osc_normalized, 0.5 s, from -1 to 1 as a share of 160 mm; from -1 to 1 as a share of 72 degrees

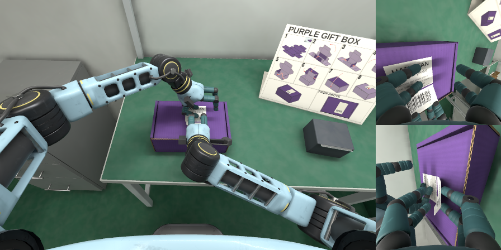R 446 -29 127, 79 -1 -62, -62 1 -79, 24, tips 19 -29 131, 19 12 132, -19 10 131, -19 -23 132. L 519 -65 130, 1 -57 -82, -3 -82 57, 59, tips 19 38 120, 19 -37 120, -19 -38 120, -19 38 120. Base. Head 0 57. Camera 122 0 640, 54 0 -84, 0 -100 0

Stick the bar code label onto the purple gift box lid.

[-0.169, -0.006, 0.047, 0.000, 0.000, 0.000, 0.61, 0.000, 0.000, 0.000, 0.000, -0.017, 0.003, 0.000, -0.017, -0.003, 0.000, -0.033, 0.001, 0.002, 0.000, -0.001, 0.000, 0.000, 0.000, -0.15, 0.000, 0.000, 0.000, 0.000, -0.006, 0.000, 0.000, 0.000, 0.000, 0.000, 0.000, 0.000, 0.000, 0.000, 0.000, 0.000, 0.000]
